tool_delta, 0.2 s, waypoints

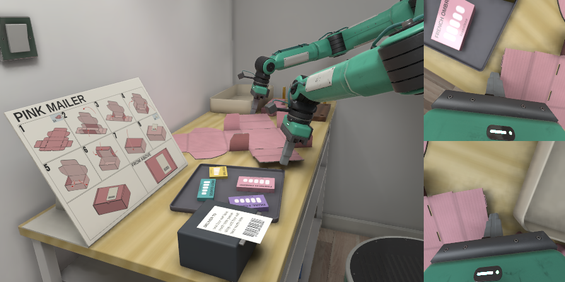R 169 379 1401, -25 97 -2, -5 0 100, 0. L 195 377 858, -27 96 0, -4 -1 100, 0. Base. Camera 407, -1 34 94, 100 4 0

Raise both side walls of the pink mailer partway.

R498495512 L498505514501500499500 B500499500
